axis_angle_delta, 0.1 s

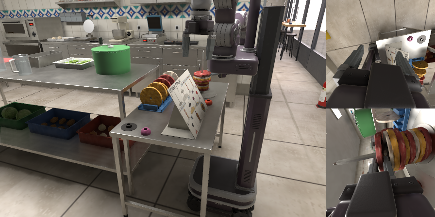R 200 -366 879, 93 36 -7, -7 -1 -100, 20. L 125 477 1169, 3 10 -99, 93 -36 -1, 94. Base. Camera -49 1300 1328, 33 -85 -41, -94 -35 -3

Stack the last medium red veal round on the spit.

right position: -0.6 -0.2 0.1; rotation: 0.45 -0.83 0.34 0.1; gripper: 2.0
left position: 0.0 0.0 0.0; rotation: -0.44 0.90 0.03 0.1
base: 0.0 0.0 0.0
